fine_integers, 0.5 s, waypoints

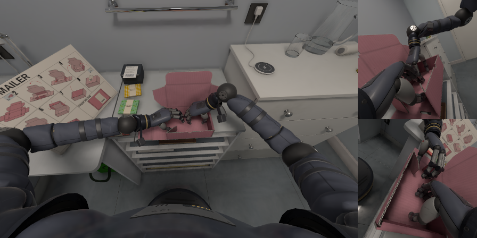R 496 -62 800, 4 -7 -100, 5 100 -7, 50, tips 15 14 124, 21 78 126, 4 80 125, -13 79 122, -28 82 109. L 455 34 828, 17 -58 -80, -47 66 -58, 49, tips 15 -15 124, 21 -80 126, 4 -79 125, -12 -80 121, -28 -82 109. Base. Camera 121 4 1355, 57 3 -82, 6 -100 0
49608,-6207,80026,821,31015,-1065,4988,1509,1420,12432,2124,7842,12573,412,7974,12519,-1294,7943,12153,-2758,8157,10938,45543,3364,82786,-8081,28648,-9996,4940,1485,-1514,12433,2059,-7973,12579,382,-7936,12516,-1230,-7989,12149,-2751,-8177,10931,0,0,0

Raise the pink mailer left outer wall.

49460,-6315,79228,791,31049,-1381,5334,1590,1421,12440,2177,8495,12600,410,7992,12523,-1291,7949,12149,-2740,8202,10913,45729,9182,83289,-10334,26640,-8813,5043,1525,-1405,12435,2109,-7925,12530,384,-7867,12516,-1234,-7982,12153,-2742,-8232,10945,1,0,1
